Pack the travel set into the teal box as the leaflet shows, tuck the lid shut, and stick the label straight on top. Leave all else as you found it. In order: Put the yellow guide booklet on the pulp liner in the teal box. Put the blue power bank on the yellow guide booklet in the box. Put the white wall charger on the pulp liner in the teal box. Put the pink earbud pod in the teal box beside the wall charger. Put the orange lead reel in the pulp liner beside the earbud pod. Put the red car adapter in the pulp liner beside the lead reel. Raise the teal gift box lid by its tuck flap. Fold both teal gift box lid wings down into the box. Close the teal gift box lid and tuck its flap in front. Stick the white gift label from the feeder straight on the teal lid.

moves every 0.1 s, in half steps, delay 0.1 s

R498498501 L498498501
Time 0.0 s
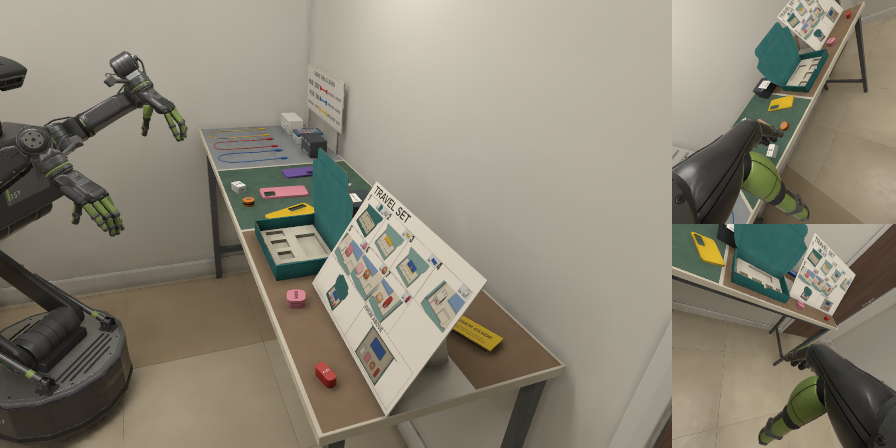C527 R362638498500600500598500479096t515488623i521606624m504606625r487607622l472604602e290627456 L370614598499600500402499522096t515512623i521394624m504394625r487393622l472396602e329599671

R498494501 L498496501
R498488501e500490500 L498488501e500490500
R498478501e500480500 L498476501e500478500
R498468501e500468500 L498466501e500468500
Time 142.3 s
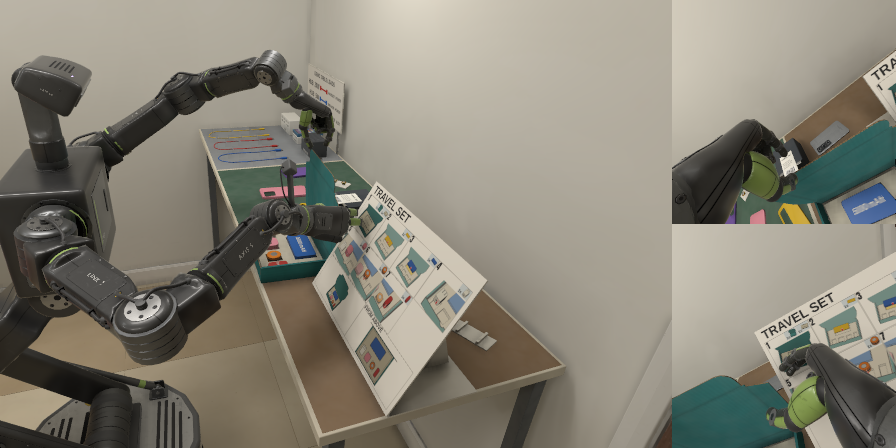C527 R506619490512542590599500487056t515511624i523582626m506583626r490540566l479539559e436619387 L492595543508600503405509469015t515475624i515432625m506457575r490460566l478461560e400574569

Rt500499500i500501500m500499499
Rt500495501i499507501m499488496
Rt500486500i496515500m499470480
Rt500481499i494520498m500465462
Rt500482498i493516497m501475459
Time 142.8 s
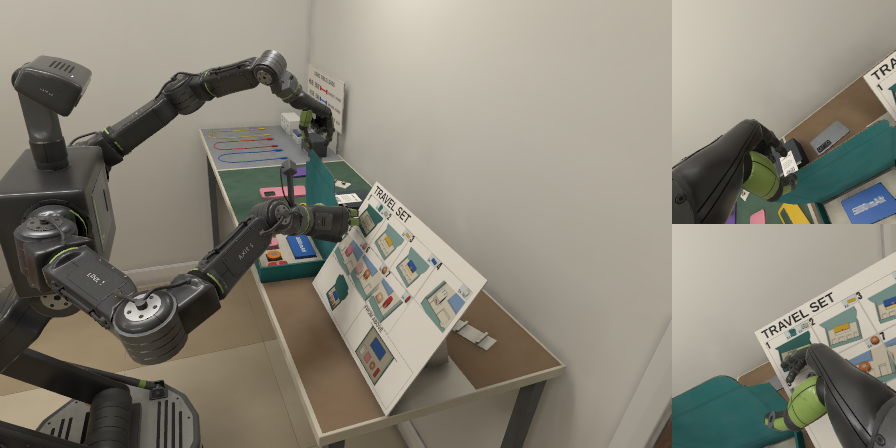C527 R506619490512542590599500487061t515499625i520597626m505553605r490540566l479539559e436619387 L492595543508600503405509469015t515475624i515432625m506457575r490460566l478461560e400574569

Rm501490470
hold
hold
Rm500500498
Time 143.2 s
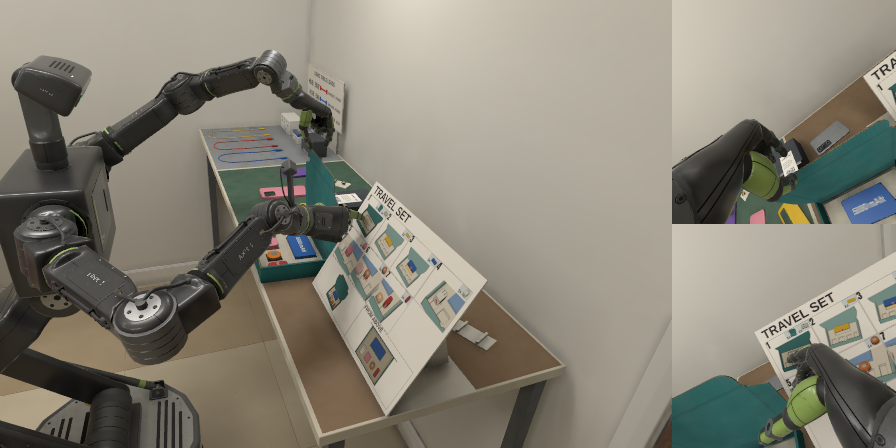C527 R506619490512542590599500487071t515488623i515606623m506543575r490540566l479539559e436619387 L492595543508600503405509469015t515475624i515432625m506457575r490460566l478461560e400574569

hold
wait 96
Rt500511502i500482502 L496510501t500495500i500504500
L496522499499500502500
Rt500515501i500485501 L496528499i500504500
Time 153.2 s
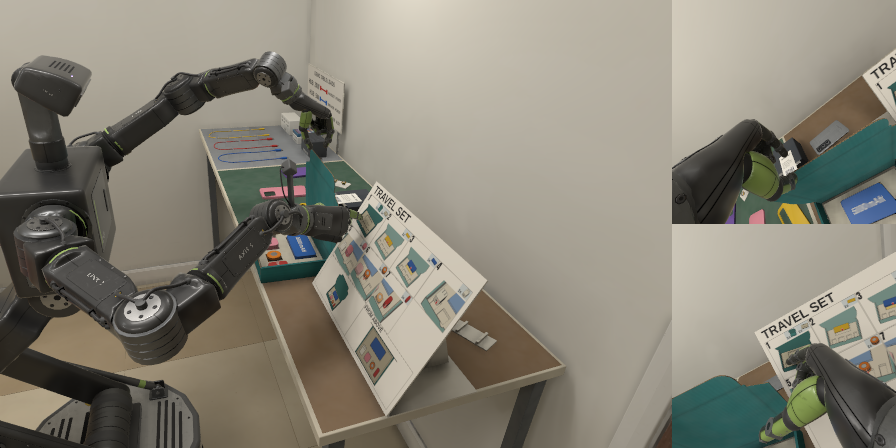C527 R506619490512542590599500487056t515496625i515591626m506543574r490540566l479539559e436619387 L492598542508600503405508469011t515471624i515435625m506457574r490460566l478461560e400575570

R499498502t500510500i500489500 L496526499t500496500i500504500
Rt500509500i500489500 L494524500499502502500t500497499i500504499m500500499r500500499l500500499
Rt500510500i500489500 L494522500t500497500i500504500m500500499
Rt500510500i500488500 L496512501t500497500i501504500m500499500l501500500
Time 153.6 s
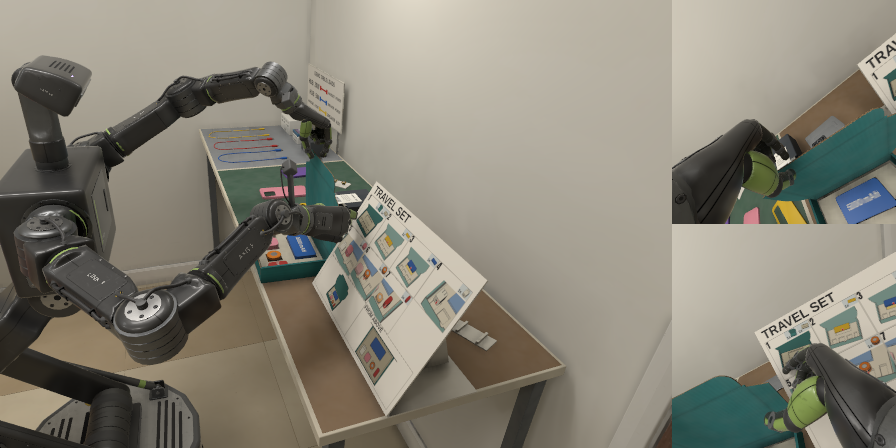C527 R506619490512542590599500487040t515507625i515580626m506543574r490540566l479539559e436619387 L491603542506600502405506470005t515468624i515439625m506457574r490460566l478461560e401577572

Rt500509500i500489500 Li500503501m500500501
Rt500509500i500494500 L496498501t500497500i501504500
Rt500509500i500496500 Lt500497500i501505500
Rt500503500i500497500 Lt500496500i501505500
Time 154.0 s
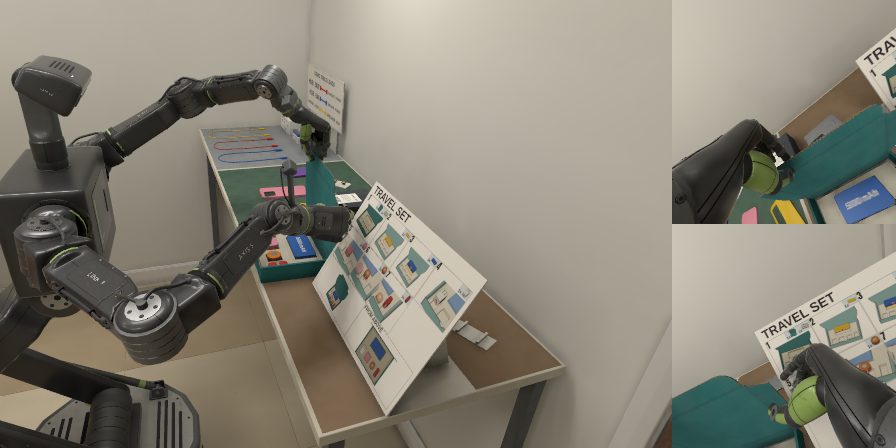C527 R506619490512542590599500487021t515520625i515569626m506543574r490540566l479539559e436619387 L491604542506600502405506470000t515464624i516444625m506456575r490460566l479461560e401578573

Rt500503499i500493499m500500499l500500499 Li500505500
Rt500505500i500499500m500501500l500499500 Lt500496500
Rt500506499i500497499 Lt500496500i500503499
Rt500504500i500503500m500500501l500500501 Lt500498499i501504498m500500499
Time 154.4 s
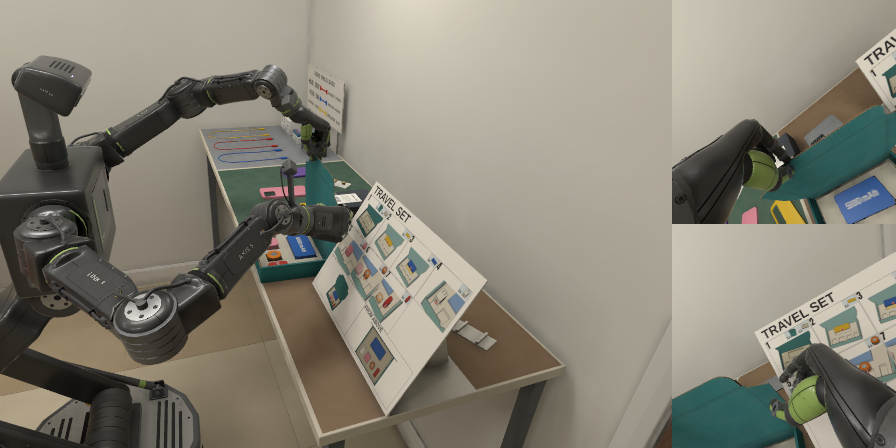C527 R506619490512542590599500487014t515525625i515565625m506544574r490540566l479539559e436619387 L491604542506600502405506470000t515461625i516447626m506457575r490460566l479461560e401578573

Rt500501500 Lt500494497i501509497m500500497r500500498l500500498
L494498500504500491500t501489495i502513495r500500497l500500497
L489498499505500480500t501488496i502513495m500500497
L482498496509500471500m500500497r500500497l501499497e472490534
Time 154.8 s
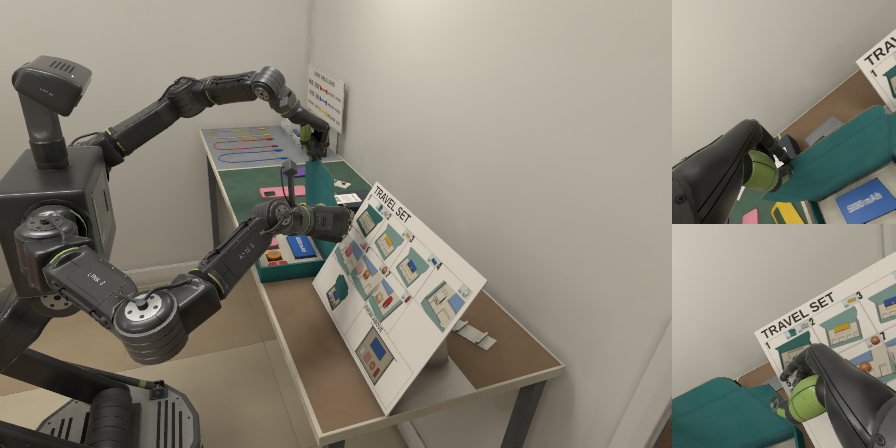C527 R506619490512542590599500487014t515526625i516567625m506543575r490540566l479539560e436619387 L491605542513599504405513470000t515461624i517449625m506456572r490460563l479461557e399578576

L478500495511500464500m500500497r500500497e468488535
L476504494514500457500m500500497l501499498
L476508494514500451500m500500497r500500497l500500498
L474512494517500446500
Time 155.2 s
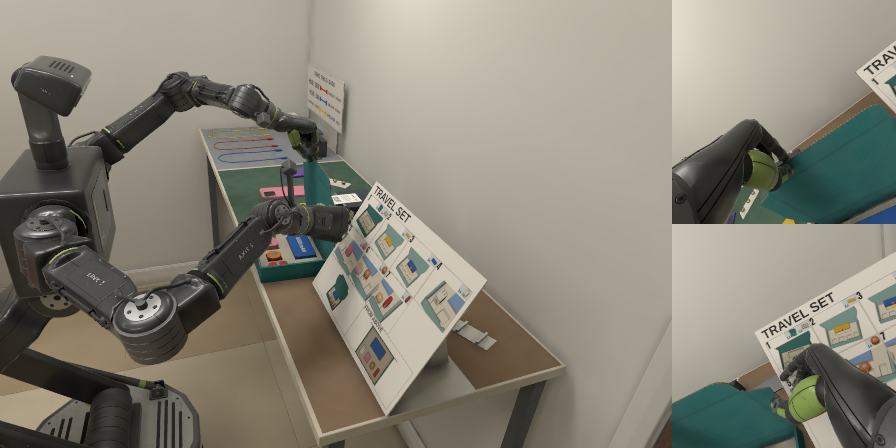C527 R506619490512542590599500487014t515526625i516567625m506543575r490540566l479539560e436619387 L488605541539591513413541472000t515460624i517448625m506456568r490460561l479460555e393576582

L476518494518500444500m500500497r500499497l500500498
L478524495518500444500e508528514
L482530496518500442500t501491497m500500497l500499498e522536505
L487536497520500441500e534546495
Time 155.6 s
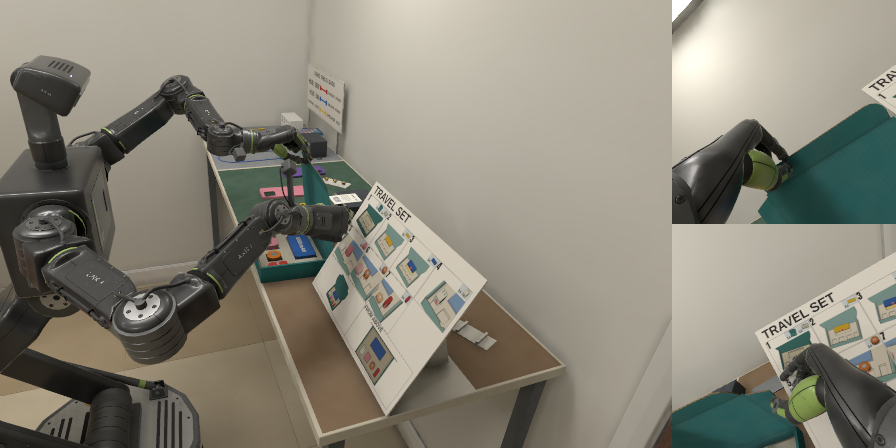C527 R505619490512542590599500487014t515526625i516567625m506543575r490540566l479539560e436619387 L484607540577559524444581482000t515458623i516446626m506456565r490459557l479460552e392581587

L489540499520500443500t502493497m500499498r500499499e544556485
L494540500519498445500e546558480
L496538499516498450500t501495498i503516494r499499499l500499499e545568482
L500534500510500468500e530560490
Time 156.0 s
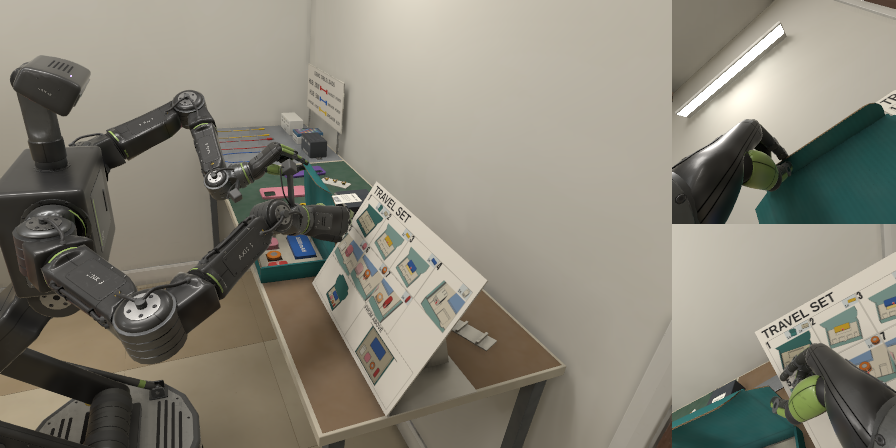C527 R506619490512542590599500487014t515526625i516567625m506543575r490540566l479539560e436619387 L482611539594519530482598494000t515457622i516446626m506455563r490458557l478459551e401593585

L502526501r499499499e514540498
L502518501e505530505
L502512501r500499500e503526505
L502510501r500499500
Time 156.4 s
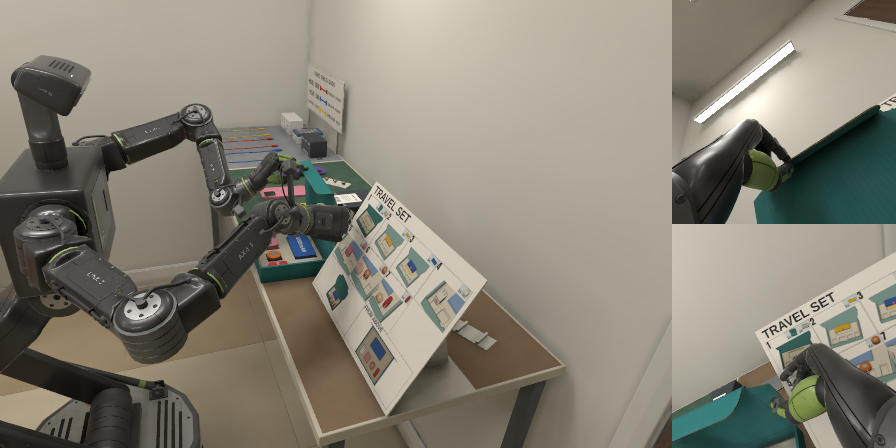C527 R505619490512542590599500487014t515526625i516567625m506543575r490540566l479539560e436619387 L483614539595513529488599495000t515459623i517446626m506455563r490458556l478458551e402600586

Lt501494498i501512496
L502504501t500498499i500504499
L500500500t500501500i500499500r500501500
L482492496t500503500i500497500
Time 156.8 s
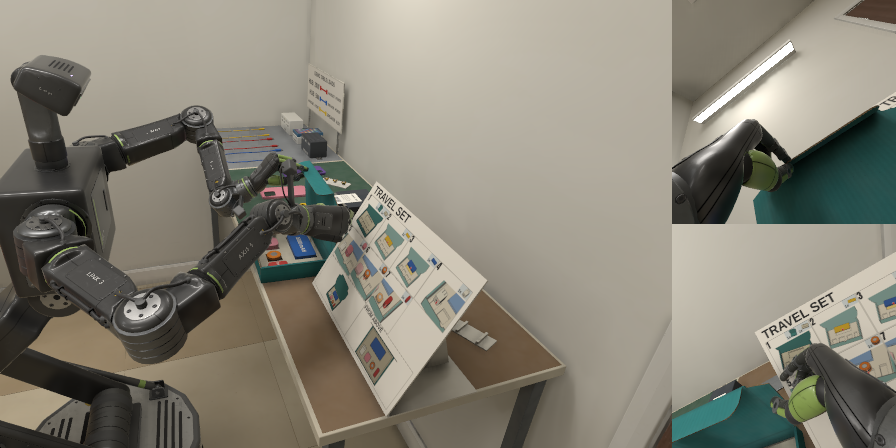C527 R506619490512542590599500487014t515526625i516567625m506543575r490540566l479539560e436619387 L483615539595513529487599495000t515460623i516445626m506455563r490457556l478458550e402600586

L466486495499498502500t500505500i500496499
L458484507489502505500t500512501i499488498m500501505r500501502l500502504
L457486526476506510500i499488498m500501504r500501506l500501503e463490541
L462492553463512516500t500508501i499489498m500501508r500501505l501502506e440494561
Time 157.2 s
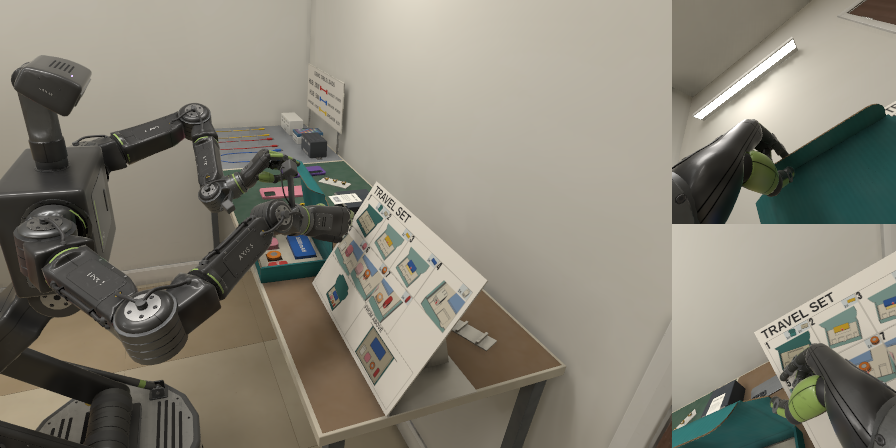C527 R506619490512542590599500487014t515526625i516567625m506543575r490540566l479539560e436619387 L475612540595520525482598487010t515469624i515433625m506456566r490459558l478460553e397598591

L471496572452516521500i500496499l501501502e417504577
L477500578446516524500t500502500i500502500m500499504r500500502l501502503e403512579
L477502578446518524500i500504501m500500502r500500502l501501503e389512574
L475502579446518524500m500500502r500500502e382512564
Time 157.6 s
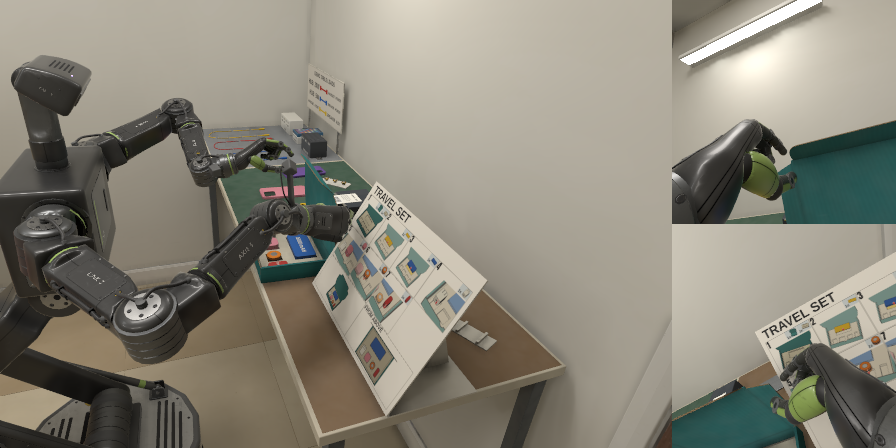C527 R506619490512542590599500487014t515526625i516567625m506543575r490540566l479539560e436619387 L470613555591542501463581455014t515473624i515431625m506456572r490459563l479462557e376600608

L475504579446518524500r500500502e381516552
L482506573446518522500m500500502r500500502e394516536
L492508564444518523500r500500502l500499501
L514510544446520524500
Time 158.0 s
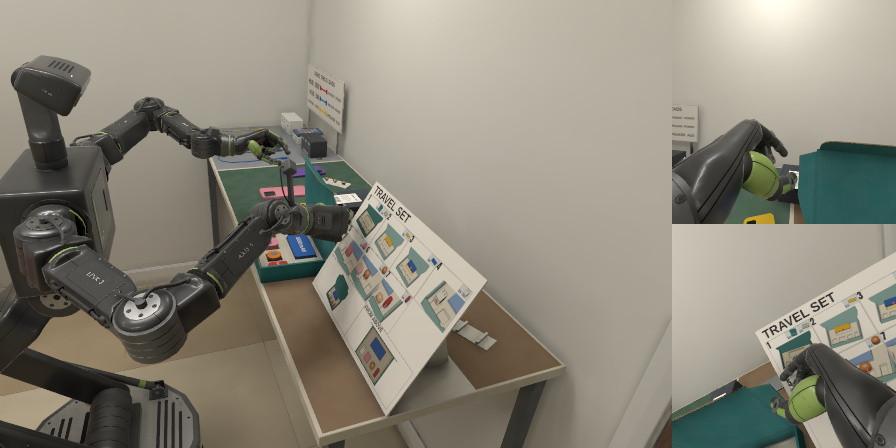C527 R505619490512542590599500487014t515526625i516567625m506543575r490540566l479539560e436619387 L466616570580551470444549434014t515473624i515432625m506457574r490459565l479461559e354603616

L531512525446520524500
L545514507450518521500
L552514495456514520500
L543512491467510515500
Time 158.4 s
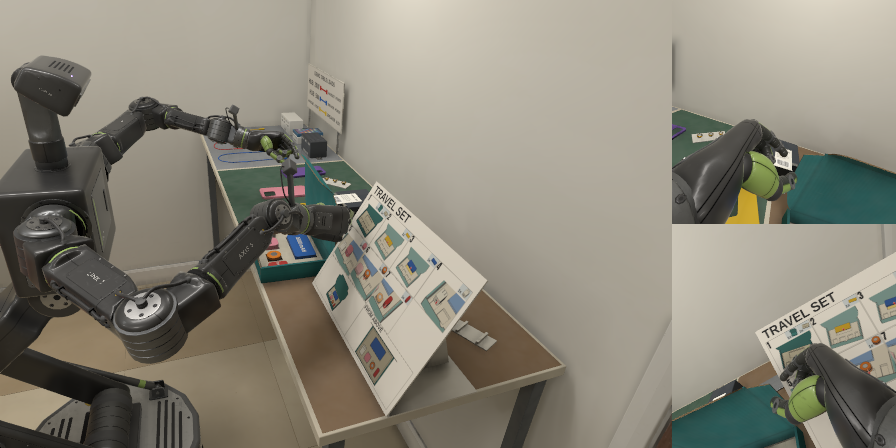C527 R506619490512542590599500487014t515526625i516567625m506543575r490540566l479539560e436619387 L475619572566546441429512430014t515473624i515432625m506457574r490459566l479461559e356602615

L527508493476508510500
L511504495
hold
L498498499500500500500
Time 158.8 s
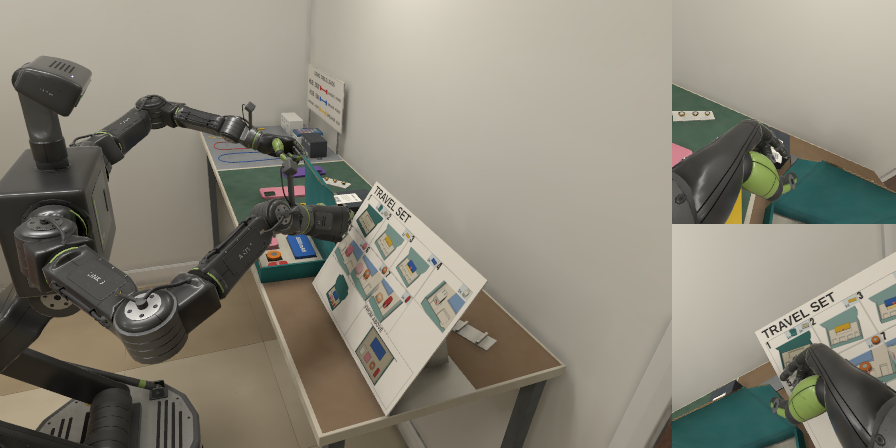C527 R506619490512542590599500487014t515526625i516567625m506543575r490540566l479539560e436619387 L479620571562542434426501432014t515473624i515432625m506457574r490459566l479461559e360601614

hold
hold
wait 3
L497498497
hold
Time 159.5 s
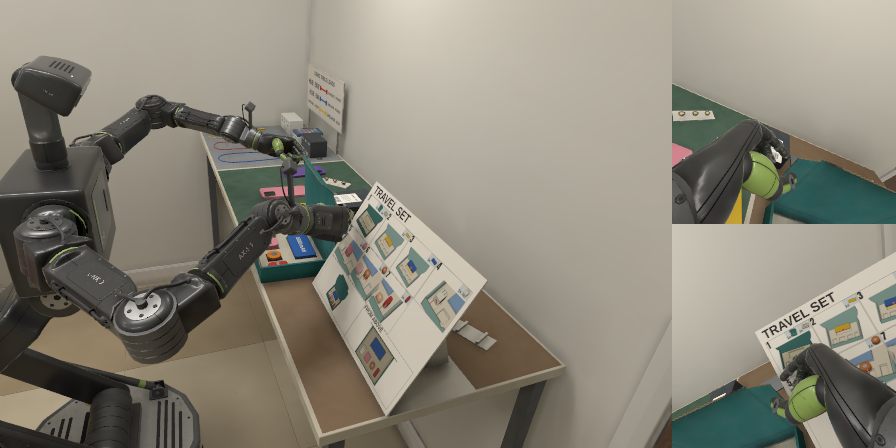C527 R506619490512542590599500487014t515526625i516567625m506543575r490540566l479539560e436619387 L478620571562542433426501432014t515473624i515432625m506457574r490459566l479461559e360601614

hold
hold
R493498512499498496500t500505500i500496500 L507498488502498499500t500496500i500504500
R490498523498498494500 L515498478503498497500e525494492
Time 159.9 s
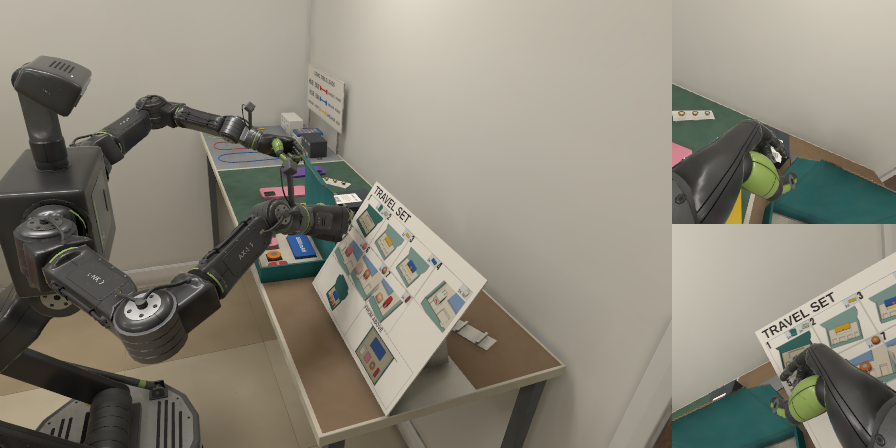C527 R505619491512542590599499488013t515527625i516567625m506543575r490540566l479539560e437619387 L479620569562542434427501432013t515473624i515433625m506457574r490459566l479461559e361601614

R495498528t500502500i500499500 L517498477i500504500e527494491
R501498527t500506499i500495499m500500499r500500499l500500499 L516496481
R500498516t500505500i500496500m500501500r500500501 L509498487t501494498i501506498m500500498r500500498l500500499
Lt500497500i500504500m500499500r500501500l500501500
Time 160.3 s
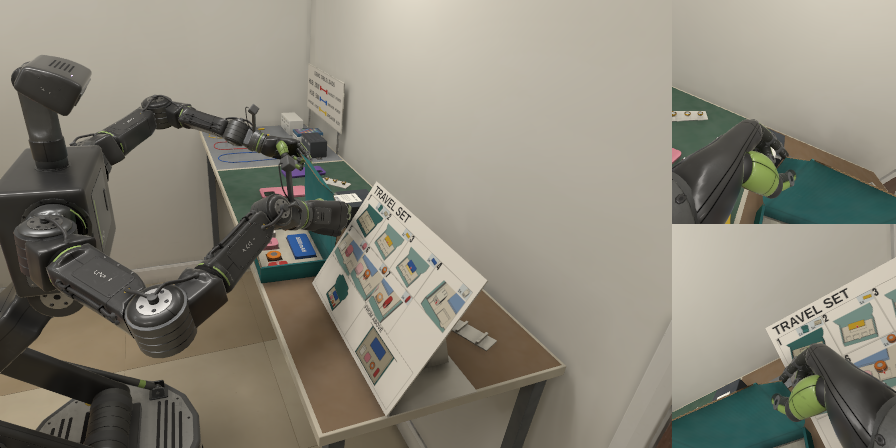C527 R505619496512542590599498488006t515532624i516563625m506543574r490540565l478539559e439620391 L483620565563542434427503432008t515469624i515437625m506457574r490459566l479461559e365600613

Rt500503500i500497500r500500501
R496498499t499504500i500496500 Lt500500501m500500501r500500501l500500501
Rt499505500i500496500m500499500l500500501 Lt500498501i500503501
Rt500504500i501496500 Lt500497500i500504500
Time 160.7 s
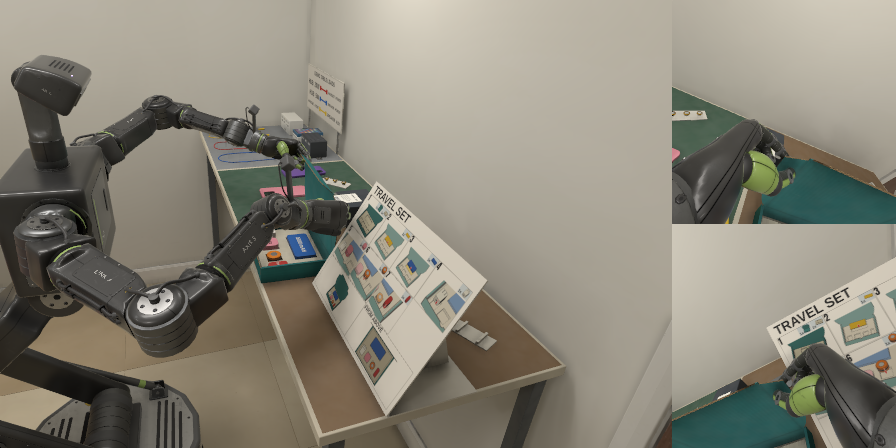C527 R505619497512542590599498488000t515538624i516558625m506544574r490540566l478539559e439620391 L483620565563542435427503432003t515466624i516440626m507456574r490460566l478461560e365600612

Rt500505500i500495500 Lt500496500i501505500
Rt500504500i500495500 Lt500495500i501506500
Rt500502499i500498499 Li501505500
Rt501507497i501493497m500500499r500500498l501500498 Lt500496500i501505499
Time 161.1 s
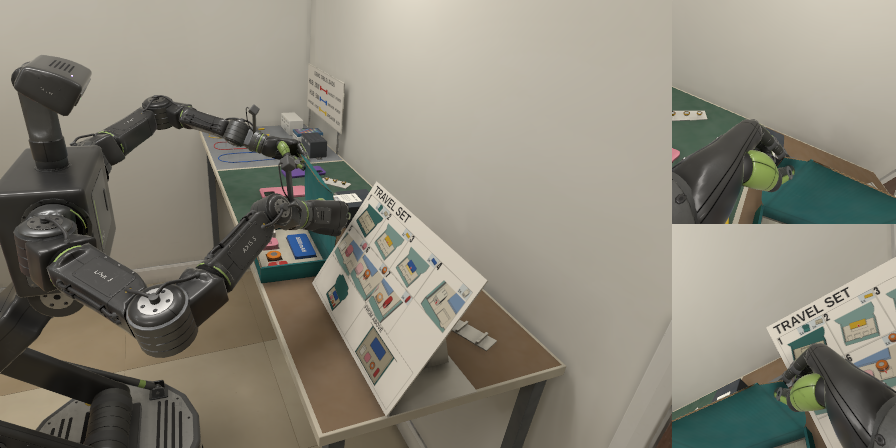C527 R505619497512542590599498488000t515540625i516555626m506543574r490540566l478539560e439620391 L483620565563542435427503432000t515462625i516445626m507457574r490460566l478461560e365600612

Rt502512495i502489495m500500497r500500497 Lt500497499i500505498
Rt502513495i502488495l501500497 Lt501492497i501509497m500500499r500500499l501500498
Rm500500497r500500497l501500497 Lt501487495i502513495m500500497r500500497
Rm500500497r500500497 Lt501486495i502514495l501500497
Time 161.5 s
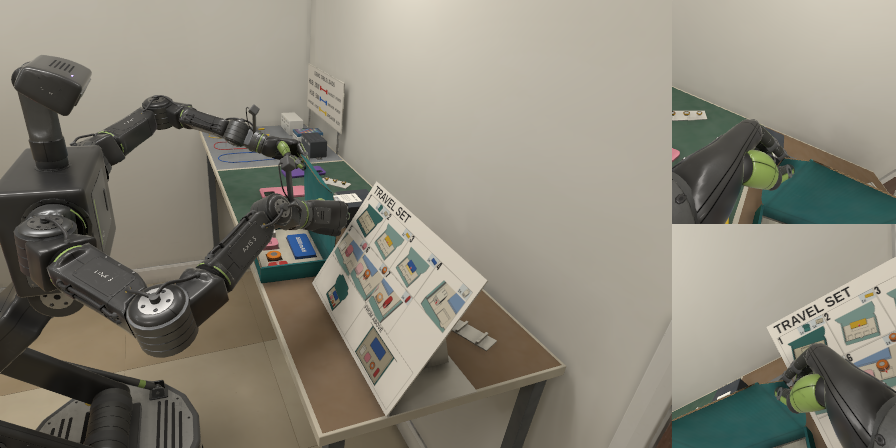C527 R505619497512542590599498488000t515542624i516554625m506543571r490540563l479539557e439620391 L483620565563542434427503432000t515461624i516448626m507456573r490460565l479461558e365600612

Rm500500497r500500497l500500498 Lm500500497r500500497
R498498499500502500500m500500497r500500497l500500498 L496498499500498500500m500500497r500500497l501500497
R491498498500516500500 L491498496501484502500m500500497
R483500498500530500500m500500497r500500497l500501498 L487500491501468502500m500500497r500500497l500500498
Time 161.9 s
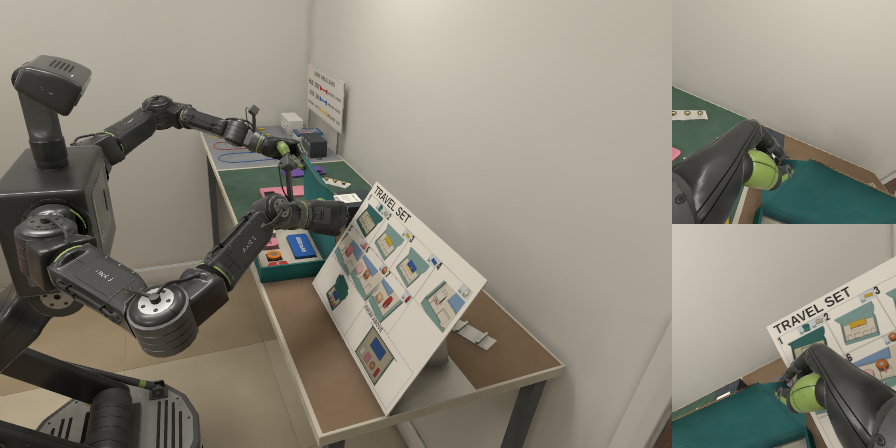C527 R504619497516543589599498483000t515542624i516554625m506543568r491540560l479539554e439620391 L482620565565543438430502428000t515461624i517448626m507456569r490460561l479461555e365601612

R481500499500538500500 L487500489500462500500i502512495m500500497l500500498
R484500502500538500500m500500497r500501498l500501498 L486500487500462500500m500500497r500499497l500500498
R485502504500538500500 L490502486500462500500e541492481
R483502505500538500500e524496545 L490500486499462498500t502487495m500500497r500499498l500499498e548496477
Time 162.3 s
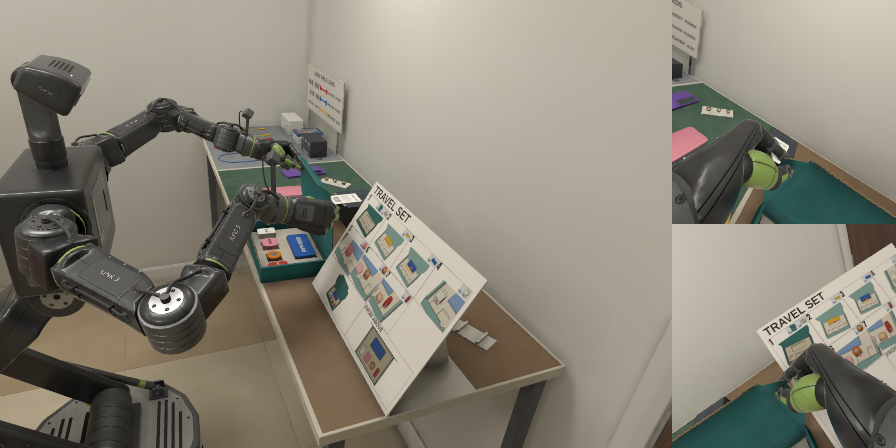C527 R502620496540542581590498456000t514542624i516555625m506544565r491540557l479540552e443622397 L480620564580543458453502412000t515460624i516448626m507456565r490459558l479461553e371601610

R483502506498538501500t502510496m500501498r499501499l500501499 L491500482499462498500e559514472
R482502509499538502500 L493500481498460501500e566524468
R481502513501538502500 L492500477498462501500m500499499r499499499l500499499e572528459
R478502520500536500500r500502499 L495500472500464500500e572520452
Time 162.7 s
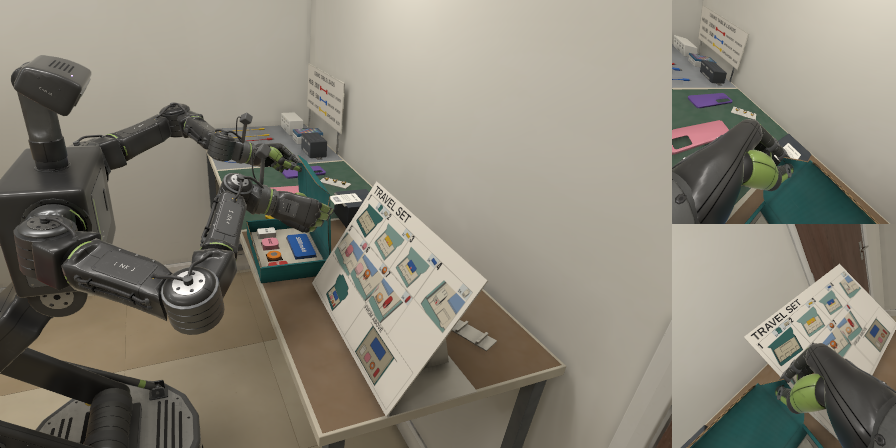C527 R499620497562542566574499432000t515543623i516555625m506545563r490541557l478541551e448621410 L478620562589542483480501402000t515459624i516447626m507456563r490459557l478460552e384605604

R477500531500528500500 L503500462500470500500e571514446
R480500540499518502500 L507500455500480500500t502489496r500499499l500499500e563520448
R485500531499510502500 L505500464
R493500514501498502500t500507498i502490496 L504500482499502502500t501492497i502511496
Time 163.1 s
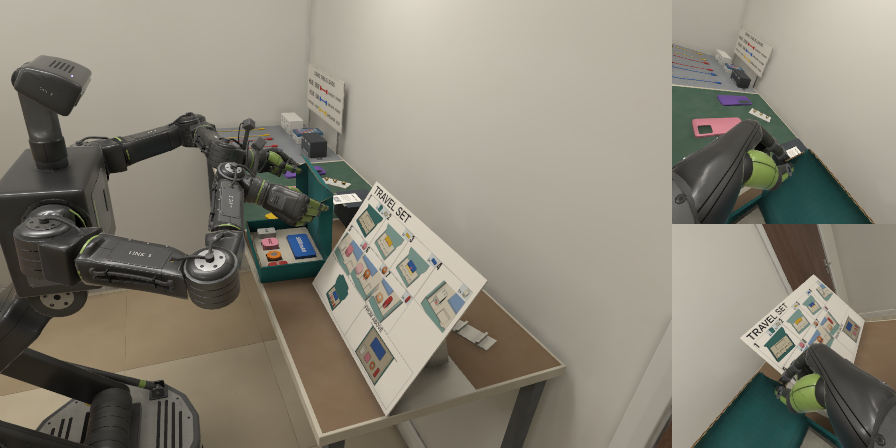C527 R496620502572542556562499421000t516543623i516556625m506545563r490543556l478541551e451620421 L479620556591542498497501400000t516459624i516446626m507455563r490458556l478459551e394608596

R497500505503476505500t500503499i501496499 L500500494492522502500t500497499i501504499
R498500499509456510500t499500499i500501500 L497500497486542504500t499500500i500499500r500501500l500501500
R498498499509452512500t499498499i499502500 L496498499486548504500t499502500i500498500
R498498499509456510500t499501499i500498499 L498498499486546502500t499500499i500503499
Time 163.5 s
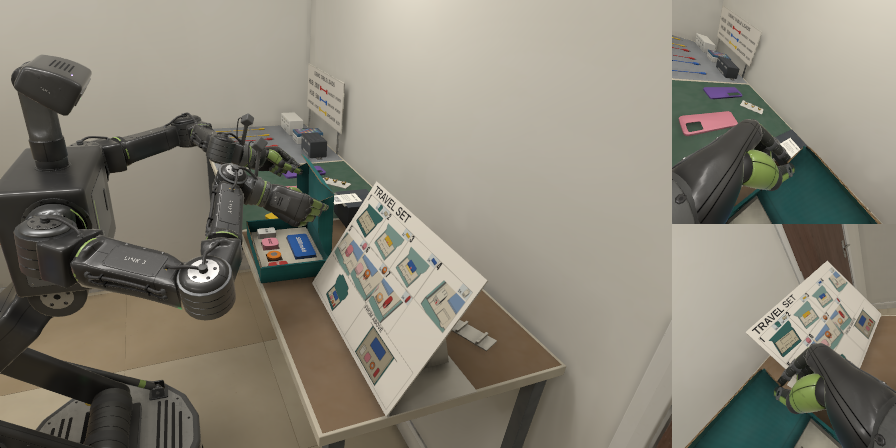C527 R496620502558542570575505434000t516541624i516559626m506545563r490543556l478541551e450621416 L478620556588543479479494402000t516460624i516442627m507455563r490458556l478459551e390610600

R499498498511464510500t500499500i500499499e479506443 L498498501485538500500t499501500i500502499
R499498496516470512500t500495500i500501499m500500501r500499501l500500501 L497498503482530501500t499504499i500499498m500500501r500500501
R499498496525474518500t499493500i500501499m500500504r500498504l500500503 L497498503469526502500t499507500i500497498m500500502r500500503l501502502
R501498496533476524500t499490500i500502499m500499504l500499503 L497498505459524500500t499508500i500499498m500501507r500501503l501501505
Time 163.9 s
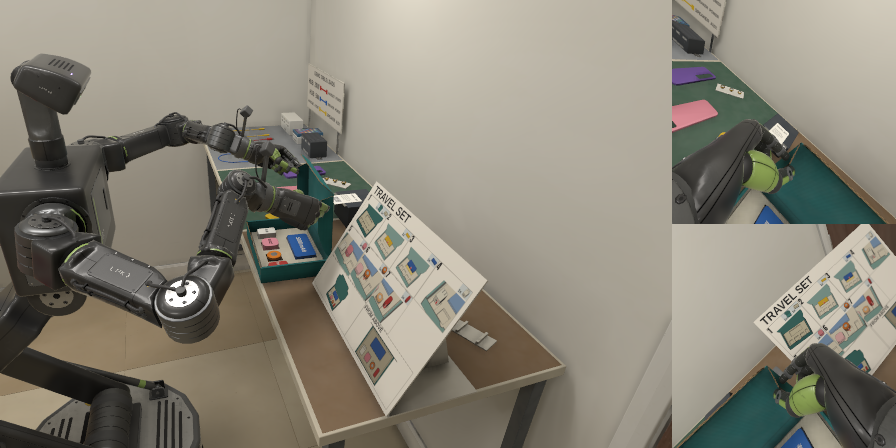C527 R495619502532536588588522459004t515536623i515564626m507544564r490542557l478541552e444624400 L478620555577537448453478414004t515465624i515436626m507455564r490459557l478460551e375614610

R503496495539476529500t500494501m500499507r500499507l501498506 L498496507452524500500i500498498m500500505r500501507l501501504
R501496496539478529500t500494501i500503499m500499506 L498496507451522502500t500505501i500498498m500500503r500501505
R501496496536482528500m500501504r500500504l500500503e486510477 L497496505453518502500m500501504r500500504l500500502
R500494494533484531500t500497500i500501499m500500502r500500502l500500502 L497494505455516503500t501503500i500499499r500500502
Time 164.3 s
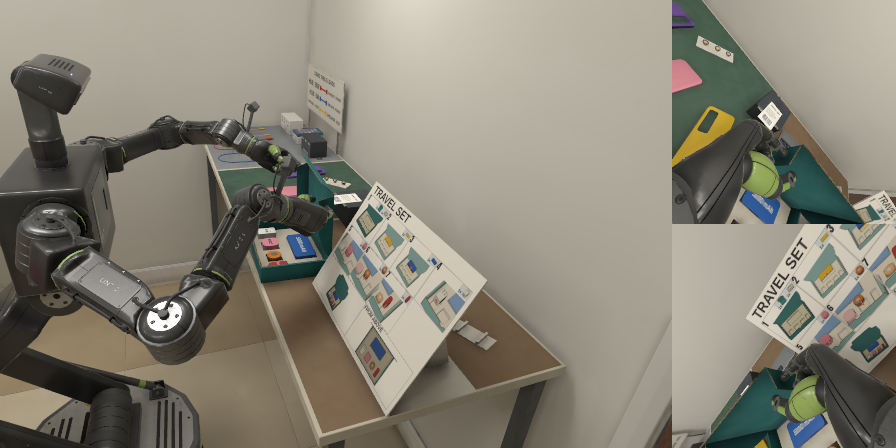C527 R495618501511515598585550483013t515528624i515569625m507543571r490541564l479540558e440628393 L477619556567514427442450436014t515473625i515431624m507456569r490460563l478461556e367619613

R501492496529488534500t500498500m500500502r500500502 L497492505457512511500m500501504r500500502
R503492497527492539500t500496500i500501500 L502492506457510517500t500503500i500499500r500500502l501500502
R503492497522492546500t500497500m500500502 L502494506456508522500m499499502
R503490497520492546500t500495500i500503500 L501492504457508524500t500505500i501498501
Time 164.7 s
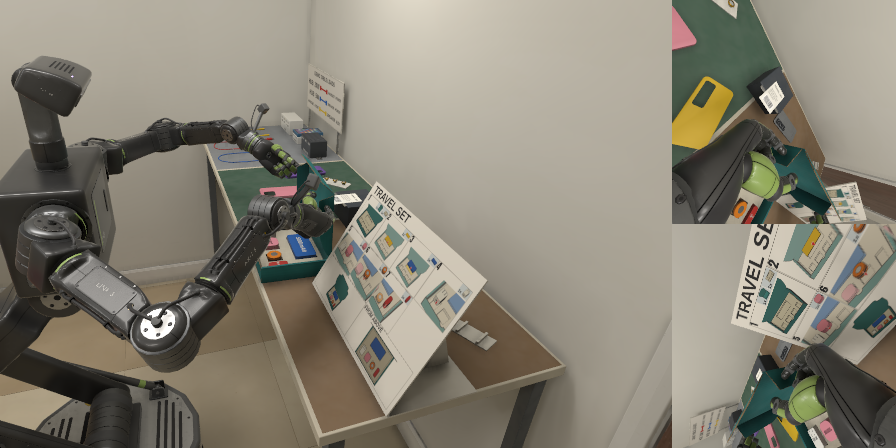C527 R496616500503497600567574501018t515524624i515572625m507543573r490541566l478539559e439630393 L477617558561497421445426461018t515475625i515428624m507457573r490460566l479461558e366621614

R501490498517492543500 L501490504459508525500l500500501
R502492499513492540500t500496500i500503500 L502490501465508526500t500504500i500497501l500500501
R504490501505492544500 L505490503469508533500
R508490500500492548500t501496500i501504501 L507490502473508540500t500504500i500497500
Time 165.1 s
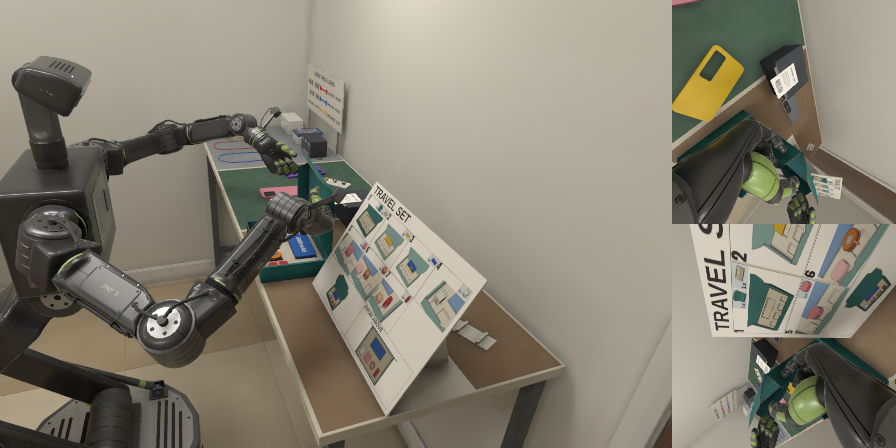C527 R497614499500488599539592511024t515520624i515576625m507543574r490541566l478539559e441629397 L478615559558488420462408487024t515480625i515424625m506456574r490460566l479461559e370621612

R508488500496492549500 L507488502474508542500i500497500
R507488502493492545500t500497500i500503501 L506490500478506541500t500503500i500498500e539474484
R506490507479498539500i500502500 L507490496495502545500t500502500
R503490512463502532500t500498500i500502500 L508488492512498546500t500502500i499499500
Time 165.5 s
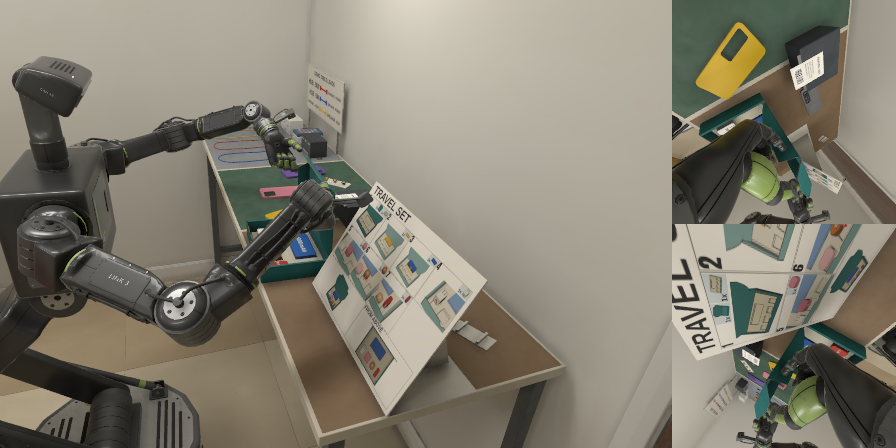C527 R500612500499495600506600505029t515517624i516578626m507543574r490541566l478539559e446623405 L480613560558496419493400500029t515483624i516421625m506456574r490460566l479461559e378615609

R500488515455506524500 L509486487522494544500
R500490516454510514500t500498500i499503500e516424560 L509488487527490540500t500502500i499499500
R496492516452514500500 L504490484539486529500
R493494514453514487500 L502492483544486518500
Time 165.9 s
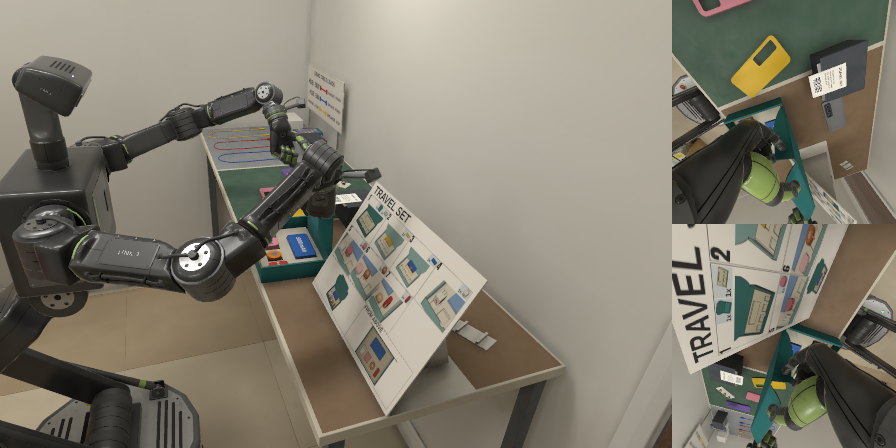C527 R500612503505529596494596472032t515515624i515581626m507543574r490541566l478539559e449608417 L482612558560529426521404480032t515485624i515419625m506456574r490460566l479461559e388602600

R494496508470508489500 L499496488531492508500i500501500
R497496503488504495500
R500500500i500499500 Li500502500
Ri500498500 Li500502500
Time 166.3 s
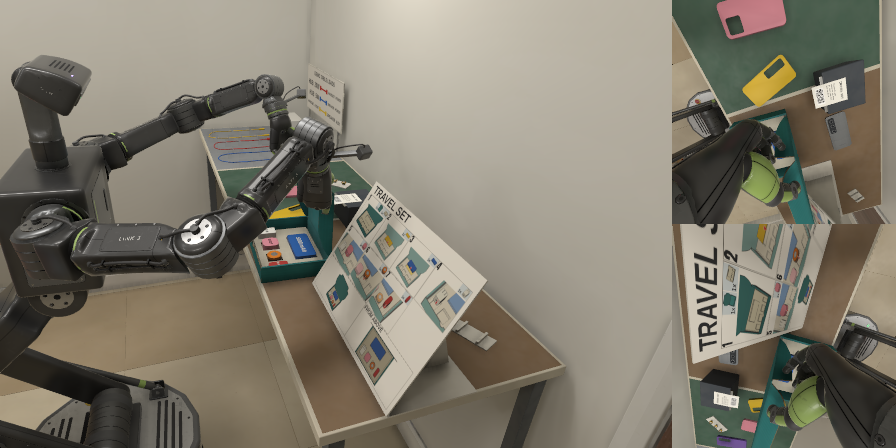C527 R499612504510541591498591459033t515515624i515582625m507543574r490541566l478539559e450603421 L482612557561540432526409469032t515485624i515419625m506456574r490460566l479461559e390597597

R498500501498498499500i500500499 L499498498504500499500
R493498504487492489500t500505500i500495500m500500499r500500499 L498498492518506499500
R487496507476486477500t501511499i501490499m500500497r500500497l500500498 L495498487532514498500
R483498505476484473500t500499500i500498500m499500500r500499500l500500501 L489498482535516493500i500501500
